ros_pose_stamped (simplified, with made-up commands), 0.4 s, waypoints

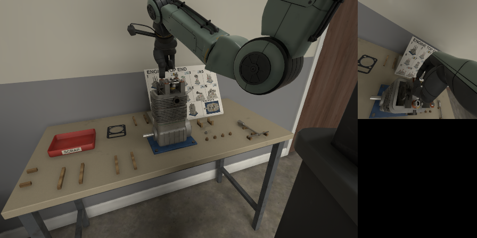R 501 342 1042, 0 0 -100, 100 9 0, 1, tips 22 42 129, 24 71 131, 8 52 89, -14 48 79. Base. Camera -214 221 1218, 89 7 -45, 8 -100 -1
pose: {position: {x: 0.5011, y: 0.3417, z: 1.0418}, orientation: {x: 0.674, y: 0.739, z: 0.000, w: 0.001}}
gripper: {position: 0.0008}
thumb: {thumb_x: 0.0218, thumb_y: 0.0418, thumb_z: 0.1292}
index: {index_x: 0.0241, index_y: 0.0710, index_z: 0.1310}
middle: {middle_x: 0.0081, middle_y: 0.0524, middle_z: 0.0895}
ring: {ring_x: -0.0138, ring_y: 0.0483, ring_z: 0.0793}
base: {forward: 0.0000, left: 0.0000, turn_left: 0.000}

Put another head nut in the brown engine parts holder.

pose: {position: {x: 0.5013, y: 0.3418, z: 1.0417}, orientation: {x: 0.653, y: 0.758, z: 0.000, w: 0.001}}
gripper: {position: 0.0000}
thumb: {thumb_x: 0.0228, thumb_y: 0.0436, thumb_z: 0.1271}
index: {index_x: 0.0251, index_y: 0.0654, index_z: 0.1290}
middle: {middle_x: 0.0081, middle_y: 0.0518, middle_z: 0.0845}
ring: {ring_x: -0.0138, ring_y: 0.0484, ring_z: 0.0743}
base: {forward: 0.0000, left: 0.0000, turn_left: 0.001}
